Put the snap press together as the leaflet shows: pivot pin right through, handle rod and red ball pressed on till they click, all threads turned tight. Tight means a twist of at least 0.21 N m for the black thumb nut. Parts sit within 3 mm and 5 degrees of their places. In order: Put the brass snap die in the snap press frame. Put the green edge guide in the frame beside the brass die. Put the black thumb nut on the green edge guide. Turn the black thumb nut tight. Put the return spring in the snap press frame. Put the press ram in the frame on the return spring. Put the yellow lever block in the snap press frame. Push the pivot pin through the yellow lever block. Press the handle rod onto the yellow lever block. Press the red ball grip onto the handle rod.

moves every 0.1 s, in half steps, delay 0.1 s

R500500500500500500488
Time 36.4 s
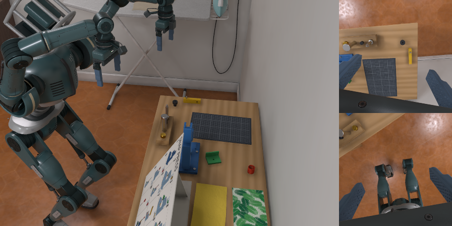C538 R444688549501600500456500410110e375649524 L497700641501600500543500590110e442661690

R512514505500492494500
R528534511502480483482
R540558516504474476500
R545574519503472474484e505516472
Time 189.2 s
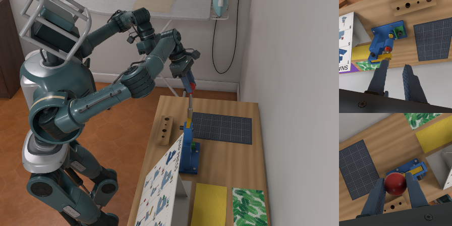C538 R524704553539590484461500408033e476655492 L491698584533591474561500579026e446681661

R500508500
R500512500
R500516500
R500512500
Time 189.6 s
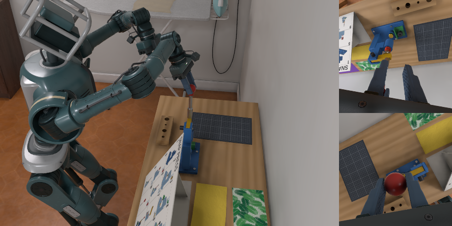C538 R524707553540590483461500408033e477656493 L491698584533591474561500579026e446681661

hold
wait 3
R500502500
R500508500
R498520499498500501500
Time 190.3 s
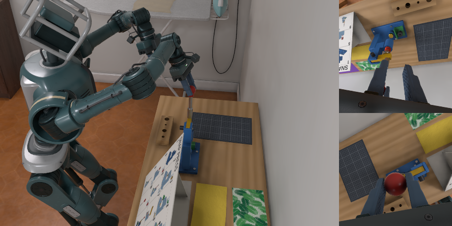C538 R524708553540590483461500408033e477657492 L491698584533591474561500579026e446681661

R494530498496500505500e503506505
R492542498495500509500
R493554496495498511500
R493560494494498513500
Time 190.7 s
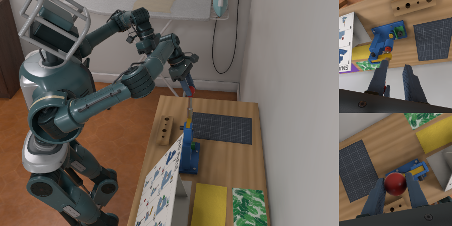C538 R524708554541590482461499408033e477656493 L490698584534591474561500579026e446681661

R495564494
R500560494
hold
hold
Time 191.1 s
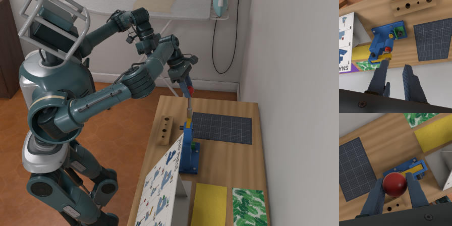C538 R523711554539590481462497408034e477657494 L490698584534591474561500579026e446681661

hold
R506534495501502504500
R511518497504502501500
R513506498504502499500
R511494499505502497500
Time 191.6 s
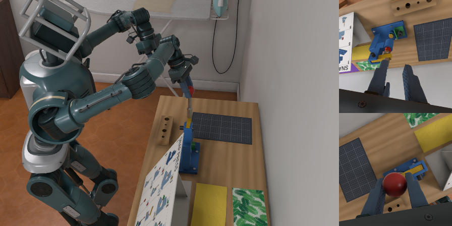C538 R523711553539590481461497408033e477657494 L491698584533591474561500579026e446681661

R506492500
hold
hold
hold
R499498502501498498500
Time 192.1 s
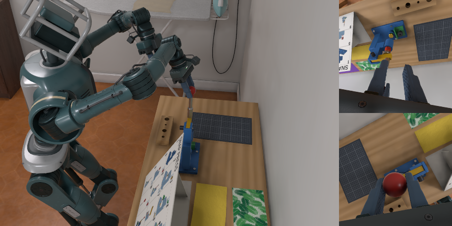C538 R524710553539590482461499408033e477657493 L491698584533591474561500579026e446681661

R498500501500496500500
R495502503498496499500
R495502503498496499500
R496500501
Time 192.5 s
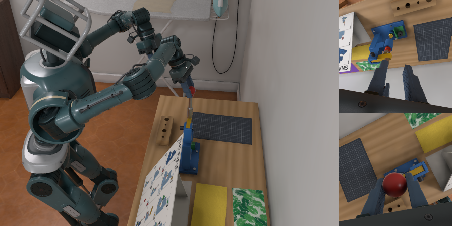C538 R524711553539590482462498407033e477657493 L491698584533591474561500579026e446681661

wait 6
R498500499
hold
hold
hold
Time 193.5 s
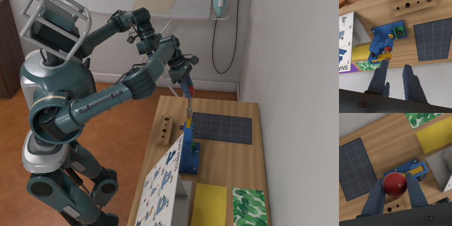C538 R523711554540590482463498407033e477657493 L491698584533591474561500579026e446681661

R499500498
R501500496500500500513
hold
hold
hold
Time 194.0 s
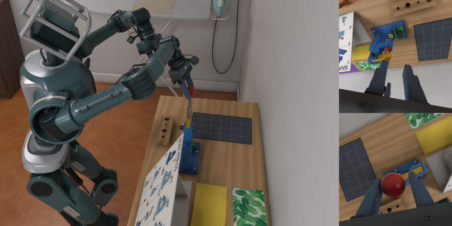C538 R523711553540590482463498407046e477657492 L491698584533591474561500579026e446681661

R498498501
R493486502
R486472506
R478454510
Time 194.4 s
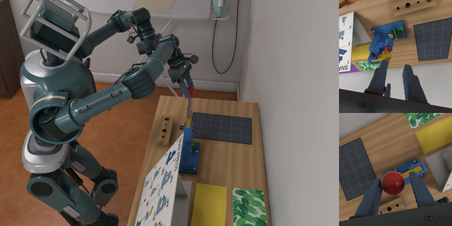C538 R523708553540590482463498407046e477656492 L491698584533591474561500579026e446681661

R476446512
R483462507
hold
hold
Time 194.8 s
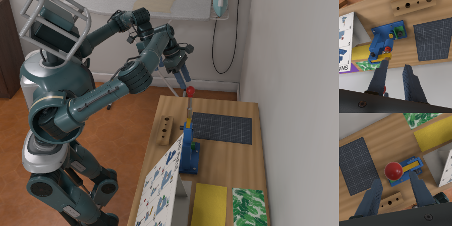C538 R518700555540590482464498407046e474652494 L491698584533591474561500579026e446681661

hold
hold
hold
R469486485
R438470469
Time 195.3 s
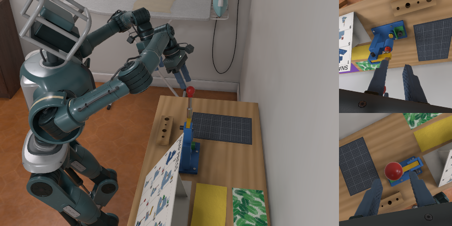C538 R518700555540590482463498407046e474652494 L491698584533591474561500579026e446681661

R424462461e475464451
R424464461e472464454
R425466463
R431468467
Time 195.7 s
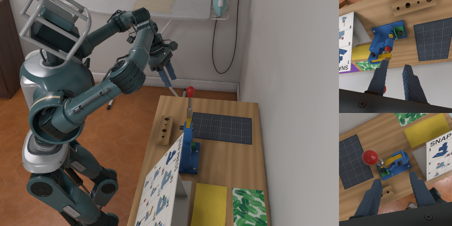C538 R502692547540590483464498407046e470645484 L491698584533591474561500579026e446681661

R456480479
R484492491
R498502499498500501500
hold
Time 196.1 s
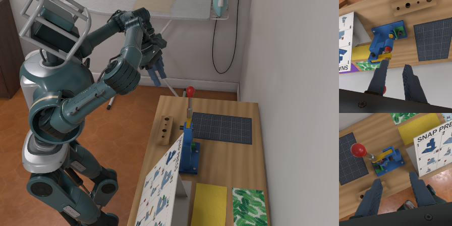C538 R494689543540590482464498407046e466642479 L491698584533591474561500579026e446681661

R500500500
hold
hold
hold
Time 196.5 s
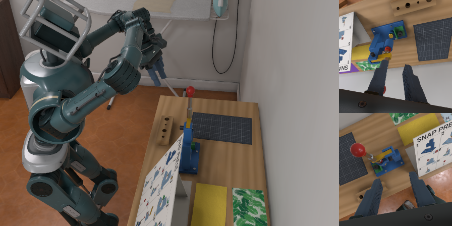C538 R494689543540590482464497407046e466642479 L491698584533591474561500579026e446681661

hold
hold
hold
hold
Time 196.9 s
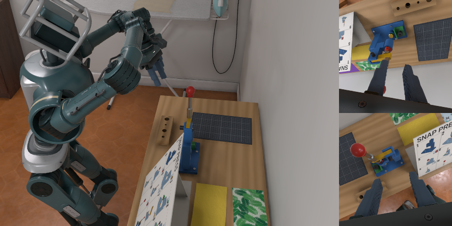C538 R494689543540590482464497407046e466642479 L491698584533591474561500579026e446681661

done
